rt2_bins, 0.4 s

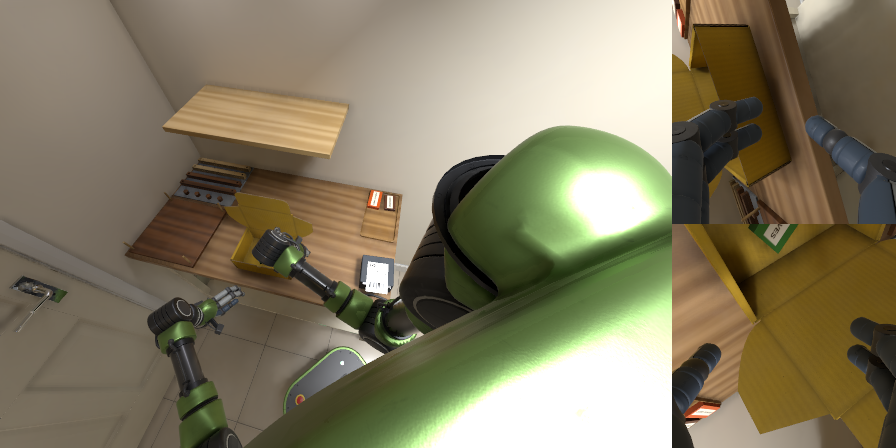R 527 -176 165, 67 -23 -71, 71 48 52, 100, tips 0 -59 145, 12 58 146, -12 58 146. L 503 75 71, 18 -77 -61, -2 62 -79, 33, tips 0 26 146, 12 -25 147, -12 -25 147. Base. Head -37 56. Camera 89 -43 919, 44 -34 -83, -61 -79 0

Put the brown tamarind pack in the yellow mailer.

0 110 108 140 150 104 78 52 128 128 128 128 128 128 128 128 128 128 128 128 128 128 128 188 128 128 128 128 128 128 128 128 128 128 128 128 128 128
